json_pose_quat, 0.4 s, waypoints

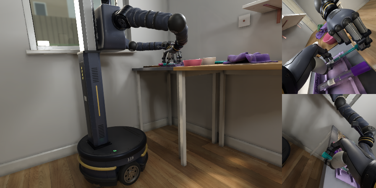R 429 -183 811, 3 32 -95, 6 94 33, 14, tips 16 31 124, 23 61 125, 6 60 126, -10 43 56, -22 42 51. L 549 -192 812, -2 -29 -96, 6 95 -29, 9, tips 15 -35 123, 24 -59 125, 6 -59 124, -10 -40 61, -21 -39 56. Base. Camera -502 -1124 807, 57 80 -17, 81 -59 -6
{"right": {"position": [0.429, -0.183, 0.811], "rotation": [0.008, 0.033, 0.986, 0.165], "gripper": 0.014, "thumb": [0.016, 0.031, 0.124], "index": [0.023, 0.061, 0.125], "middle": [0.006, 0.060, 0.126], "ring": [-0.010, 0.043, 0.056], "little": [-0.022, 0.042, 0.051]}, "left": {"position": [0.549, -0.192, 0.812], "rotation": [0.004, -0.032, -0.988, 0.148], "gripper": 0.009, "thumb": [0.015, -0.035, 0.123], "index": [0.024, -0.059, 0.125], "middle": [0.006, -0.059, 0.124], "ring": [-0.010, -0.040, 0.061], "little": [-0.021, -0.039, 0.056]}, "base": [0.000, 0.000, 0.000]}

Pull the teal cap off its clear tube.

{"right": {"position": [0.402, -0.189, 0.818], "gripper": 0.000, "thumb": [0.017, 0.044, 0.121], "index": [0.023, 0.053, 0.123], "middle": [0.006, 0.055, 0.123], "ring": [-0.010, 0.043, 0.055], "little": [-0.021, 0.041, 0.051]}, "left": {"position": [0.549, -0.192, 0.811], "rotation": [0.004, -0.033, -0.988, 0.148], "gripper": 0.018, "thumb": [0.015, -0.031, 0.124], "index": [0.024, -0.064, 0.126], "middle": [0.004, -0.064, 0.125], "ring": [-0.010, -0.041, 0.064], "little": [-0.021, -0.039, 0.058]}}
